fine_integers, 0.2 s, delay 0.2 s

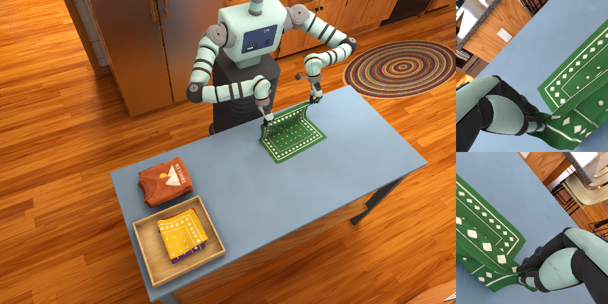R 471 -145 980, -13 0 -99, 99 4 -13, 0, tips 13 34 105, 20 41 105, 5 40 106. L 438 142 981, -13 -2 -99, -98 -17 13, 0, tips 13 -36 105, 16 -44 106, 3 -39 106. Base. Camera 1230 -733 2098, -50 26 -82, 42 91 3
47092,-14470,98023,-21062,-21990,1404,0,1296,3445,10487,1983,4054,10507,493,4042,10629,43838,14162,98058,23297,-19559,-1308,0,1290,-3584,10536,1594,-4448,10607,345,-3892,10571,0,0,0

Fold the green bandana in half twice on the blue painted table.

45605,-14702,97328,-21045,-22225,1226,0,1428,5320,9709,1618,2991,10020,427,3241,10189,42368,13969,97351,23288,-19724,-1216,27,1486,-5593,9733,1637,-2934,9984,359,-3299,10225,6,0,0
